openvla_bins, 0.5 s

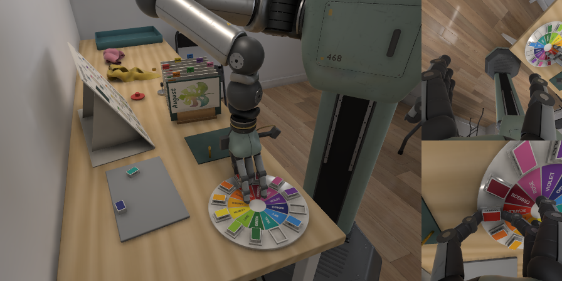R 80 91 733, 3 83 55, 34 51 -79, 29, tips 0 -24 145, 23 78 145, 0 22 146, -23 79 145. L 349 -17 355, 4 83 56, -83 -29 48, 126, tips 0 76 145, 23 -74 147, 0 -74 147, -23 -74 147. Base. Camera 515, -3 -83 -56

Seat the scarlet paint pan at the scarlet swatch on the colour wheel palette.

125 117 121 128 132 130 89 128 122 128 128 140 121 128 134 128 128 139 122 128 128 128 128 128 128 255 128 128 128 128 128 128 128 128 128 128 128 128 128 128 128
